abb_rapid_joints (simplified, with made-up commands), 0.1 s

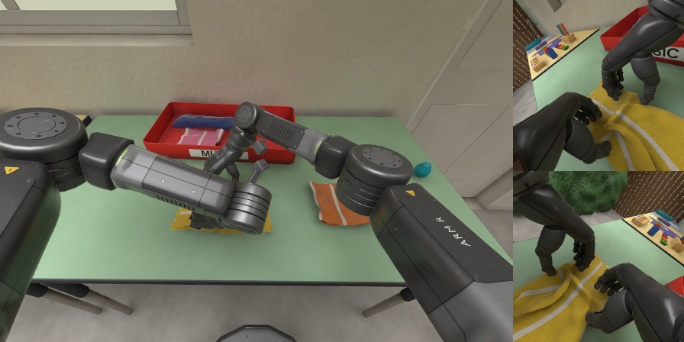R joints 87 -2 -86 44 120 -79 -67, 507 96 35, -19 -3 -98, -34 94 3, 43, tips 15 18 125, 21 76 126, 4 76 126, -13 77 122, -28 79 109. L joints 100 17 -110 118 67 -109 172, 419 98 35, 19 -4 -98, -38 -92 -4, 45, tips 15 -17 124, 21 -77 125, 4 -77 126, -13 -77 122, -28 -80 109. Torso joints 210. Base. Head 0 40. Camera 140 0 516, 68 0 -73, 0 -100 0
T_ROB_R: MoveAbsJ [86.8,-1.9,-86.0,43.5,119.9,-78.8,-66.5], v10, fine, tool0;
T_ROB_R: g_MoveTo 43.2;
T_ROB_R: Set_thumb [14.6,17.9,124.7];
T_ROB_R: Set_index [21.3,75.9,125.8];
T_ROB_R: Set_middle [3.9,76.2,125.5];
T_ROB_R: Set_ring [-12.7,76.8,121.9];
T_ROB_R: Set_little [-28.0,79.0,109.0];
T_ROB_L: MoveAbsJ [100.1,16.9,-109.6,117.6,67.0,-109.0,172.1], v10, fine, tool0;
T_ROB_L: g_MoveTo 44.6;
T_ROB_L: Set_thumb [15.0,-17.2,124.1];
T_ROB_L: Set_index [21.0,-76.9,125.2];
T_ROB_L: Set_middle [4.2,-76.8,125.5];
T_ROB_L: Set_ring [-12.9,-77.3,121.7];
T_ROB_L: Set_little [-27.8,-79.6,109.5];
Set_torso [209.9];
Set_base [0.0,0.0,0.0];
Set_head [0.0,40.0];

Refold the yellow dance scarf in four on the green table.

T_ROB_R: g_MoveTo 49.5;
T_ROB_R: Set_thumb [14.6,14.7,124.7];
T_ROB_R: Set_index [21.3,79.0,125.8];
T_ROB_R: Set_middle [3.9,79.4,125.6];
T_ROB_R: Set_ring [-12.7,78.5,121.9];
T_ROB_R: Set_little [-28.0,82.1,109.0];
T_ROB_L: g_MoveTo 50.2;
T_ROB_L: Set_thumb [14.9,-14.4,124.1];
T_ROB_L: Set_index [21.1,-79.6,125.2];
T_ROB_L: Set_middle [4.2,-79.6,125.5];
T_ROB_L: Set_ring [-12.9,-80.0,121.7];
T_ROB_L: Set_little [-27.8,-81.9,109.4];
Set_base [-0.2,0.0,0.0];
